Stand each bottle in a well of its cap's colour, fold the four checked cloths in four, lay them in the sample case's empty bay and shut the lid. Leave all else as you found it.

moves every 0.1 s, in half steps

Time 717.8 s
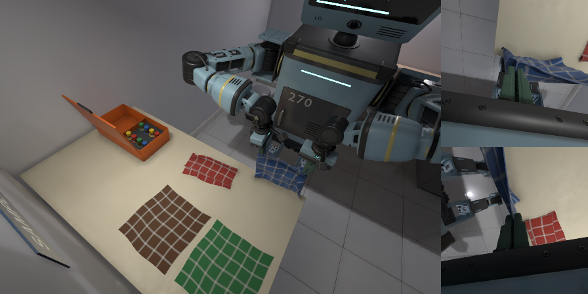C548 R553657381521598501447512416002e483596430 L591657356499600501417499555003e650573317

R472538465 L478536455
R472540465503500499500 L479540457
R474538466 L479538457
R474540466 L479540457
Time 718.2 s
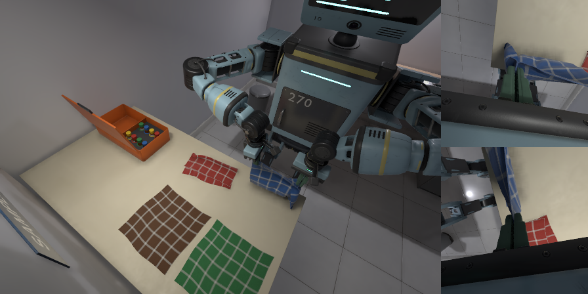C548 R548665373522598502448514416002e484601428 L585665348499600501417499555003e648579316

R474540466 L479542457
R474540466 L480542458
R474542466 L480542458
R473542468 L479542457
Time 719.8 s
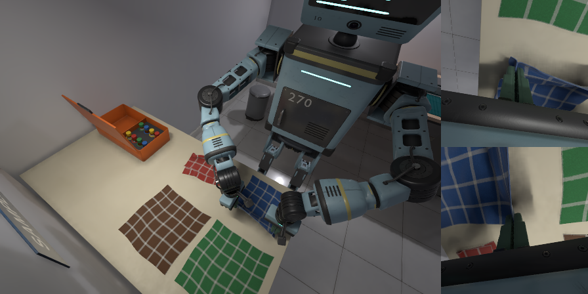C548 R528700342522597502447514416002e499621412 L564701317499600501417499555003e631608320

R479538476502498501500 L485536466
R481532482 L488530472
R485524486500500500500 L493522477
R491518492 L497518482
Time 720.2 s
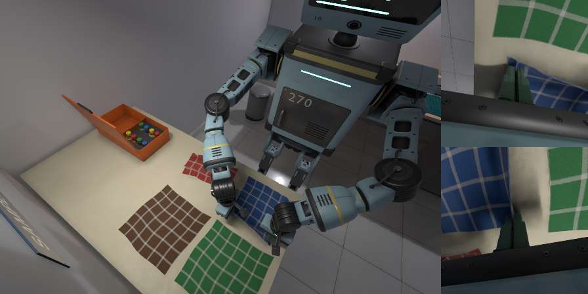C548 R525707338522598503448514416002e506625408 L561707312499600501417499555003e627614324

R494510499
R495504501
hold
hold
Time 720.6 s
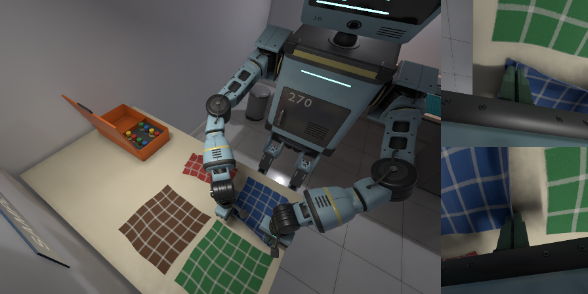C548 R524708337522598502448514416002e507626407 L560708311499600500417499555003e626615324

R500500500500500500500 L500500500500500500500
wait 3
R500500500500500500500 L500500500500500500500
hold
hold
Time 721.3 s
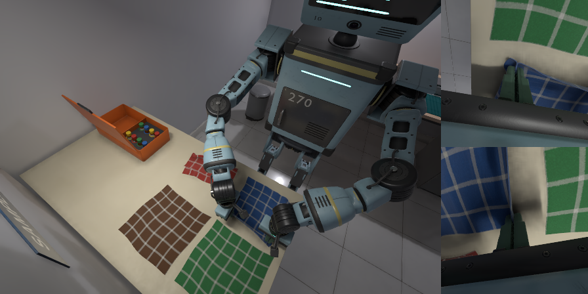C548 R524707337521598502448513416002e507625407 L560708311499600501417498556003e626615324

hold
R500500500500500500538 L501500498500500500537
hold
hold
hold
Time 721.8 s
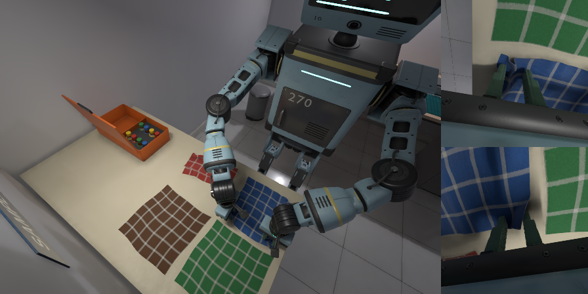C548 R524707337521598502448513416034e507625407 L561708311499600501417498556036e626615324

hold
hold
hold
R498500499 L502492497499500497500
R494496499 L504480493498500496506
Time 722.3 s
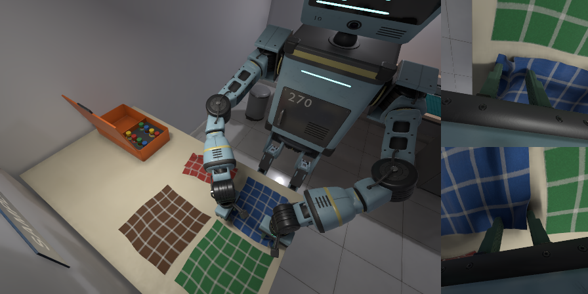C548 R524707337521598502448513416040e507625407 L561708311499600501417499556040e626615324

R493488496 L506464494498504499500
R492482493 L505452499500510500507
R495476492497502501500 L507454504500518500500
R494474494497502501506 L509468508500526500509
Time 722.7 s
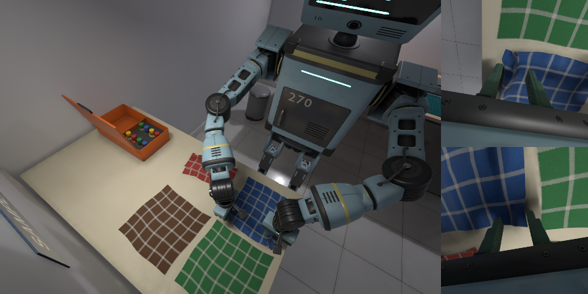C548 R523704335521598501447512416040e506624407 L562699310500600500421500562041e629608321

R495472497499500502500 L513478513500532500500
R498472499498500503505 L517480515500534500500
R503472502497500505500 L519482518500534500500
R506476510499500506500 L520486521500532500504
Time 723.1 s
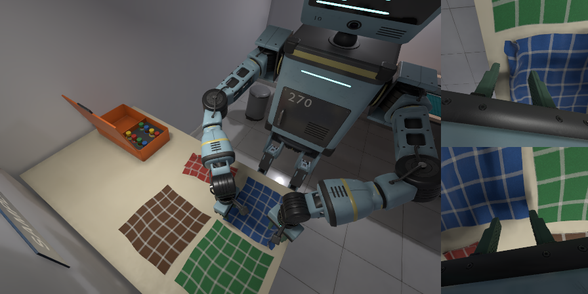C548 R523698335519598500447510416048e503620408 L565694314500600500439500579049e634604319

R507480516499500506500 L520488521500532500500
R511484520500502504504 L522492522501534498500
R511486520500502504500 L520494521501534498500
R514486520500500504500 L518496520500534500500
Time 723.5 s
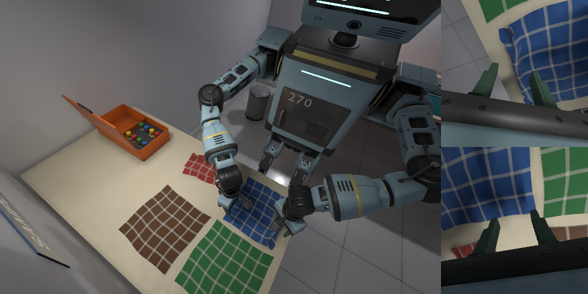C548 R525694339514599499446507416052e499617412 L570692319500600500461500592053e638602317

R513490521500500504500e486482508 L518498517500534500500
R515492523500500504500e488484509 L515500518500532500500
R515494523501500505500 L513500517500532500500
R515496525501500505503 L512500514500534500500
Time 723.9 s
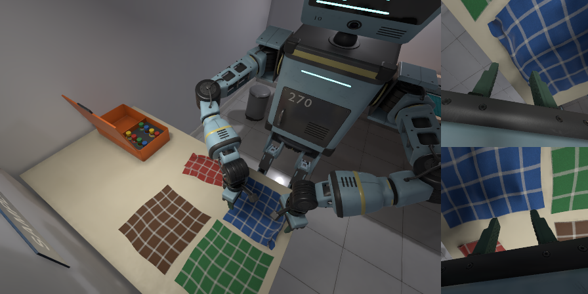C548 R528692344510599499446505416052e496614414 L573692322500600500485500599053e640601316

R515498525500500504500 L512502514500534500500
R515500523500500504500 L513500517500534500500
R516500524501500505500 L512500514500532500500e504490498
R516500524501500505500 L511502513501532498500
